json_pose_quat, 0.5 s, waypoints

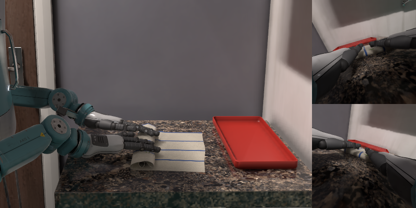R 377 119 45, 23 53 -82, 95 5 29, 31, tips 56 103 74, 26 144 97, 5 155 99. L 381 178 48, 31 -48 -82, -95 -10 -30, 32, tips 56 -104 75, 27 -143 97, 7 -157 97. Base. Camera 435 -1015 518, 3 96 -27, 100 -3 1
{"right": {"position": [0.377, 0.119, 0.045], "rotation": [0.094, -0.628, -0.718, -0.287], "gripper": 0.031, "thumb": [0.056, 0.103, 0.074], "index": [0.026, 0.144, 0.097], "middle": [0.005, 0.155, 0.099]}, "left": {"position": [0.381, 0.178, 0.048], "rotation": [0.064, 0.682, -0.667, 0.292], "gripper": 0.032, "thumb": [0.056, -0.104, 0.075], "index": [0.027, -0.143, 0.097], "middle": [0.007, -0.157, 0.097]}, "base": [0.000, 0.000, 0.000]}

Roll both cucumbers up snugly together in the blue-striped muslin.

{"right": {"position": [0.432, 0.117, 0.033], "rotation": [0.093, -0.626, -0.717, -0.293], "gripper": 0.029, "middle": [0.003, 0.151, 0.105]}, "left": {"position": [0.439, 0.176, 0.033], "rotation": [0.063, 0.681, -0.666, 0.298], "gripper": 0.028, "index": [0.026, -0.143, 0.097], "middle": [0.002, -0.148, 0.107]}}
